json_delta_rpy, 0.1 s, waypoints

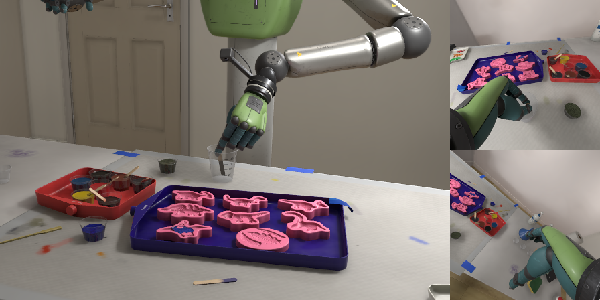R 573 -165 345, 0 0 -100, 98 20 0, 96, tips 15 -12 123, 21 106 124, 4 106 125, -13 107 122, -28 104 102. L 552 195 66, 24 -44 -87, -88 -48 0, 0, tips 15 -38 125, 17 -52 126, 6 -45 64, -10 -42 57, -22 -41 52. Camera 1494 709 400, -84 -45 -30, -48 88 2

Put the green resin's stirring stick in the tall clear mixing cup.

{"right": {"position": {"x": 0.0, "y": -0.1, "z": 0.0}}, "left": {"position": {"x": 0.1, "y": 0.0, "z": 0.1}, "rotation": {"roll": 0.1, "pitch": 0.3, "yaw": -0.1}, "grip": 0.03, "thumb": {"thumb_x": 0.0, "thumb_y": 4.8, "thumb_z": -1.0}, "index": {"index_x": -2.0, "index_y": -11.7, "index_z": -0.1}, "middle": {"middle_x": 0.0, "middle_y": 1.0, "middle_z": 4.0}, "ring": {"ring_x": 0.0, "ring_y": 1.0, "ring_z": 2.0}, "little": {"little_x": 0.0, "little_y": 1.0, "little_z": 2.0}}}
